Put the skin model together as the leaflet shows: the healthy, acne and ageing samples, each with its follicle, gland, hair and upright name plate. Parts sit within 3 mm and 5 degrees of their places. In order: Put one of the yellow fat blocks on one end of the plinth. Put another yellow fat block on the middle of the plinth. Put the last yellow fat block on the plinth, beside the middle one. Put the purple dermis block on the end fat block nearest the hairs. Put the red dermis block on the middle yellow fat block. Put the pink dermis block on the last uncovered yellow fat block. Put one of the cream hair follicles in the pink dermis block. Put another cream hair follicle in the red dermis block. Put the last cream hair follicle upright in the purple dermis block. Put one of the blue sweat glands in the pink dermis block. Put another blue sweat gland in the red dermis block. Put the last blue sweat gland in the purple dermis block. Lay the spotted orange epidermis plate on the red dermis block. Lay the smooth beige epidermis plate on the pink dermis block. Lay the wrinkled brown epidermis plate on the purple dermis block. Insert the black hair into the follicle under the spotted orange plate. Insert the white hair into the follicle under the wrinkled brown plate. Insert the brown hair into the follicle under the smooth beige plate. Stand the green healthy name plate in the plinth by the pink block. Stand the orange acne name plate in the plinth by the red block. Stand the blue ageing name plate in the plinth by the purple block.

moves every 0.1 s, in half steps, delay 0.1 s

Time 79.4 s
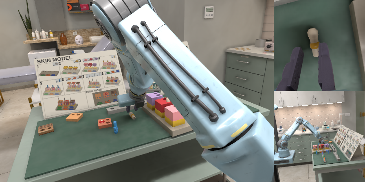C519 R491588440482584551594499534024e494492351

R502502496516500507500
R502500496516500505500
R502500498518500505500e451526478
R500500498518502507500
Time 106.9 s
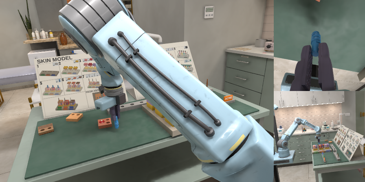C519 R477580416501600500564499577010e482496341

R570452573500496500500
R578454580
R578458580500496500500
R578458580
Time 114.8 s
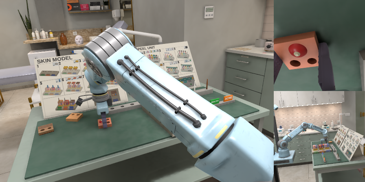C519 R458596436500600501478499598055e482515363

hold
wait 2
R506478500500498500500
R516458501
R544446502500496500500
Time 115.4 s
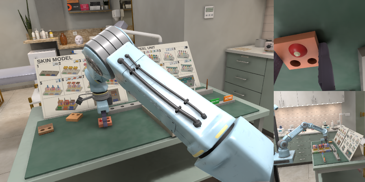C519 R459592436500600501477499597055e483512363

R574450505498492500500
R596452505498490500500
R610456505500490500500
R612460505500492500500
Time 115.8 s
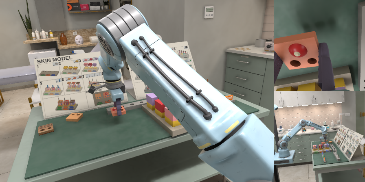C519 R479582437500600501470499596055e494500362

R610460505500492500500
R612460507500490500500
R612460505498490500500
R602464505498492500500
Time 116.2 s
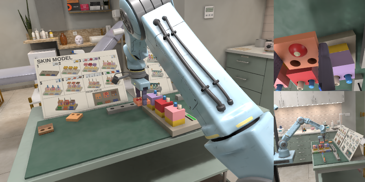C519 R503573438500600500464499593055e508491362

R588472504500494498500
R568490503500494498500
R544504502
R520508503500500500490
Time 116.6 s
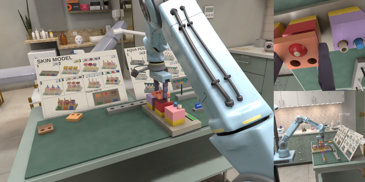C519 R518570438500600500460500592055e515488363

hold
R500500500
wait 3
R500502500
R500504500
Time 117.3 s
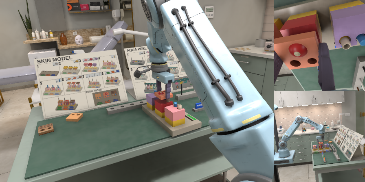C519 R519571438500600500460500592055e515488363

R500508498500498500500
R500510498
R500510500
R500510500
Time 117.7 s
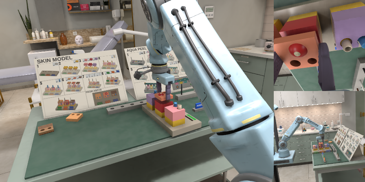C519 R519572438500600500459500591055e515488363

R500510500
R500510500
R500510500
R500510500
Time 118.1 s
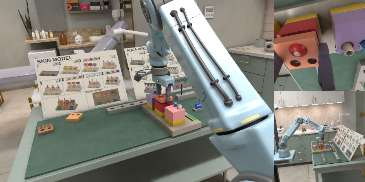C519 R519575438500600500460500591055e515489364

R500506500
hold
hold
R500502500500500500510
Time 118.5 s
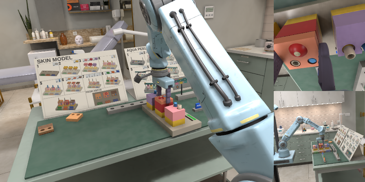C519 R519575438500600500460500591055e515489364

R500502500500500500507
hold
hold
R498498502
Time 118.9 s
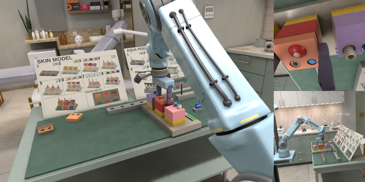C519 R519576438500600500460500591062e515489364

R498496504
R498486504
R500468502
R496446500500494500500
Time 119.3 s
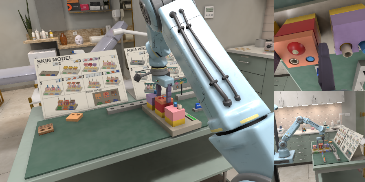C519 R519572439500600500460500591062e515489364

R486428499500484500500
R460444500502464498500
R422484502504440496500
R396518503504424494503
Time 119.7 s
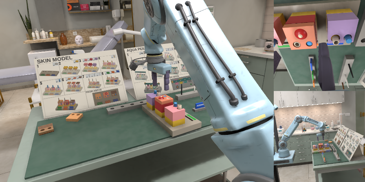C519 R510562439502600502437500577062e515486360

R390530501506418494500e460518502
R392530501508418498500e460520502
R388530501508418498500e466522506
R388532501508420498500
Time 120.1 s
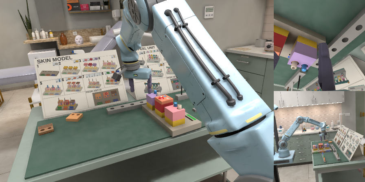C519 R486568440502600508404500527065e507491361

R388532501508420500500
R390532501508420502500
R388532501508418502500
R392530501506420504500
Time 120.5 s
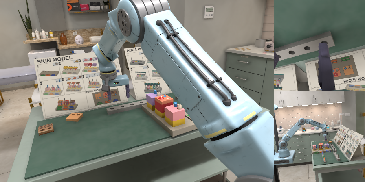C519 R462575440496599513406501466065e501498365

R390530499506420506500
R390532501506422506500
R390532499506422506500
R396534499504424508500
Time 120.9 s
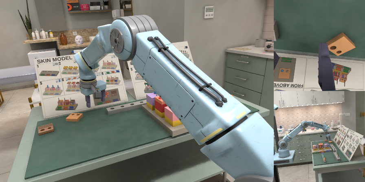C519 R438582440485598511442501418065e494511372

R406532498502430508500
R428532499502448506500
R454532500502472504500
R476524501500490502500
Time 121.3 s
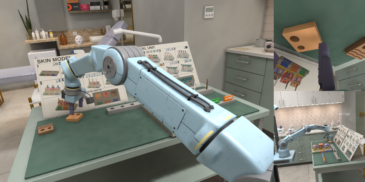C519 R422589439478597506478501402065e488527377

hold
R500502500
hold
R500500500
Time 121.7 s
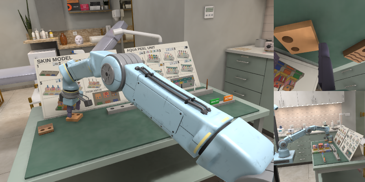C519 R421590439478597505479501402065e487529377

R500508502
R500522502500500502500
R500528502
R500524504
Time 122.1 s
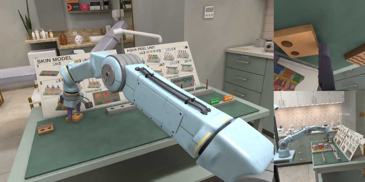C519 R421594440477597505479500402065e487530378

R500516504
hold
hold
R500500498502500500480
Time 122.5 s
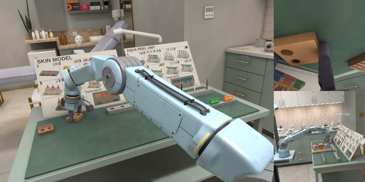C519 R421596440477597505479500402065e487532379

R500500500
hold
hold
hold
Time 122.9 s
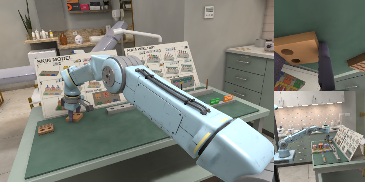C519 R421596440477597506479501402053e487531378

hold
R500500500500500500490
hold
hold
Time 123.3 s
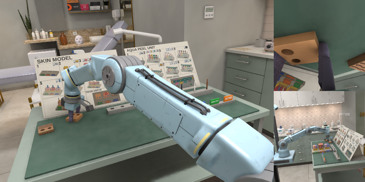C519 R421596440477597506479501402053e487531378

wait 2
R504480498500502500500
R512460495500506500500
R536454490500512500500
R559464485498516500500
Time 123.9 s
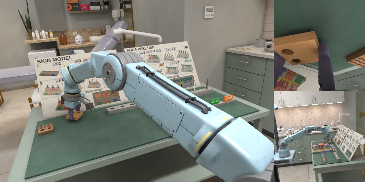C519 R423591440477597507476501403053e490523377

R579466480500522500500
R591470476500524500500
R601470471500526498500
R607472471500528498500
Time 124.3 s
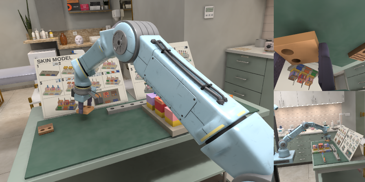C519 R440584435478597510460501408053e502502370

R607472469500528498500
R609472469498528500500
R607472471498528500500
R605472471500528498500
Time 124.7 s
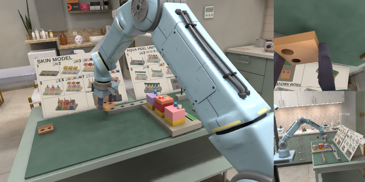C519 R464578428481597514441501419053e515486361

R607472471500528498500
R605472471498526498500
R607472473498526498500
R607472471500528500500
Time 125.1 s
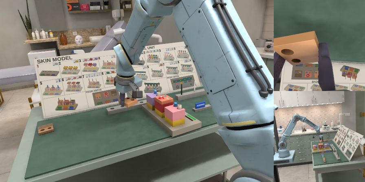C519 R487572422485597518426501433053e526476350

R609472471500528500500
R607474471498528498500
R601482473498526498500
R593496474500524500500
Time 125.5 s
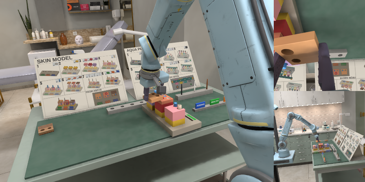C519 R510566415489597520413501450053e536469339

R571512481500518500500
R543526488
R518524495500502498500
R504512500
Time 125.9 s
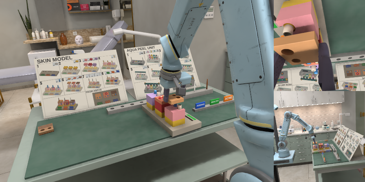C519 R523569411491597521408501460053e539468338

R500502500
hold
R500500500
R500502500
R500504500
R500508500500502500500
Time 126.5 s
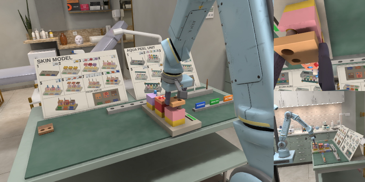C519 R524570411492597521408501460053e538469338

R500510500
R500510500
R500510500
R500510500
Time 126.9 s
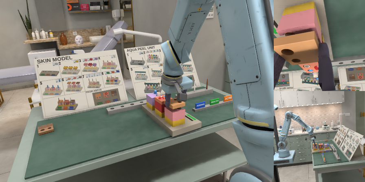C519 R523572411492597522408501461053e538469339

R500510500
R500510500
R500510500
hold
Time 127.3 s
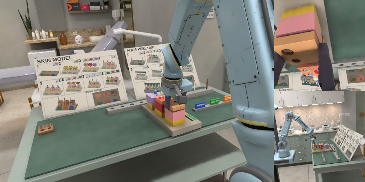C519 R523575411492597521408501461053e538470341

R500502500
R500502500
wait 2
R500502500498500500510
R500502500498500500507
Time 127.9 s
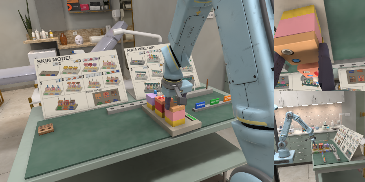C519 R523575411492597522408501461053e538470341

hold
hold
hold
R498498498
R496484498
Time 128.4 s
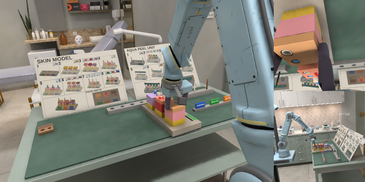C519 R523575411492597521408501461060e538470341

R496464500
R474458503502500502500
R434472505504498502500
R398494507504498502500
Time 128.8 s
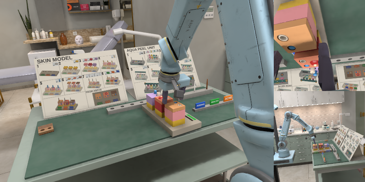C519 R517568412491597522408501460060e536468337

R384508509504498502500
R382516510506498502507e437520519
R380520508506498504500e431522517
R378520508506498504500e433526519
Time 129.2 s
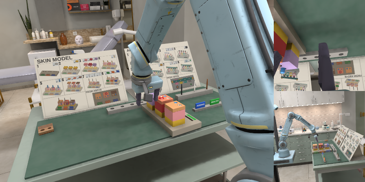C519 R491571414489596526409501459067e523472341

R380518510506498502500e433530517
R382518508504498502500e431534515
R382518508504498504500e429536513
R380520510506498504500
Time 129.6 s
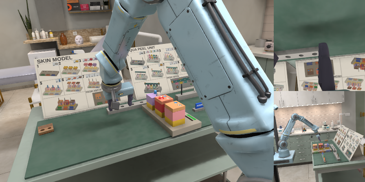C519 R465575416487595529409501458067e508480345

R378520508506498504500
R378520508506498504500
R378518510506498504500
R382518510504498502500
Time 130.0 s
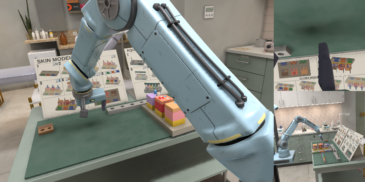C519 R438579418485593533410501456067e492491347

R382518510504498504500
R380520510506498504500
R380518508506498504500
R386520507504496504500
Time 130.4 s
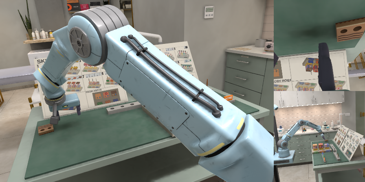C519 R412583420483592536411501455067e476507349

R402520509504498504500
R418522508504498502500
R442526505
R468524504502500502500
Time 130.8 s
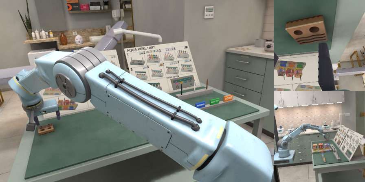C519 R394588421481591538411501454067e467526352

R486514503
hold
hold
hold
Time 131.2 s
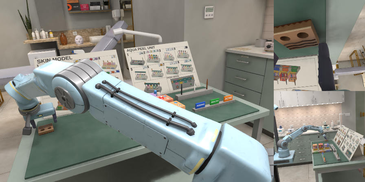C519 R392590421481590538411501454067e465529352

R500514500
R500528500
R502530500
R504520502
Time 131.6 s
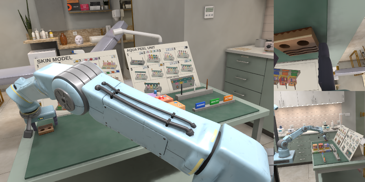C519 R392594421481590538411501454067e465530352

hold
hold
hold
R500500500500500500480
hold
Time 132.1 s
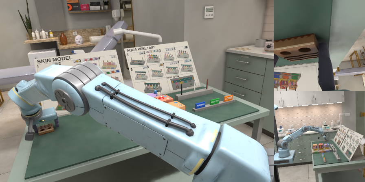C519 R393596421481590538411500454067e465531352

hold
hold
hold
hold
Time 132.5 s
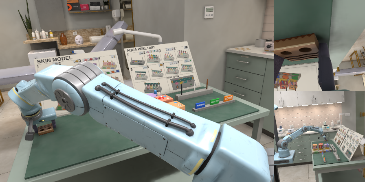C519 R393596421481590538411500454055e465531352

hold
hold
R506480502500496500500
R514460503500490500500
R543454510500480500500
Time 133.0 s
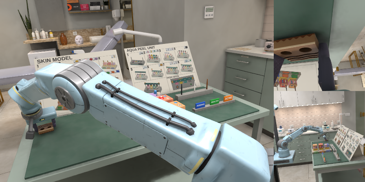C519 R394591422479590538413500451055e467527353

R571464515500472500500
R593472518500466500500
R603476517498462500500
R609478521498462500500
